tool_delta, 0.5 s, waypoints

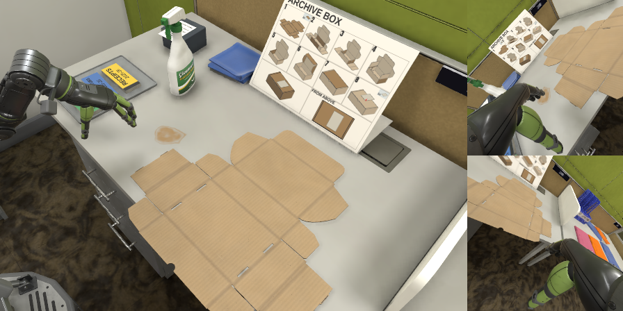R -164 613 129, 0 100 0, 89 0 45, 96, tips 15 -12 123, 21 106 124, 4 106 125, -13 107 122, -28 104 102. L -301 651 646, 2 100 0, -92 2 -38, 96, tips 15 12 123, 21 -106 124, 4 -106 125, -13 -107 122, -28 -104 102. Base. Camera 781, 1 76 65, 100 -1 0

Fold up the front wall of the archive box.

R509499501499506501500 L538637536509502550500 B500500500
